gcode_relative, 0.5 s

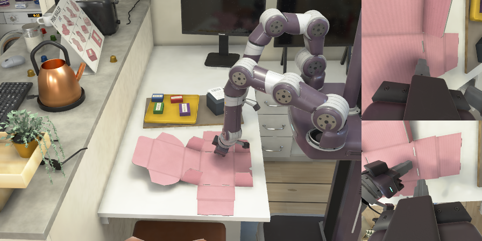R 374 -107 114, 21 10 -97, 2 -99 -10, 0. L 425 -54 28, 25 -50 -83, -30 -85 42, 0. Base. Camera 410 1379 1164, 10 -82 -56, -100 -8 -5

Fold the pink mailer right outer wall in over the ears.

T1 G91 G1 X-104.9 Y20.3 Z-40.1 A0.2 B12.4 C0.0 S0.0
T2 G91 G1 X26.4 Y4.3 Z0.8 A-0.1 B13.2 C8.0 S0.1
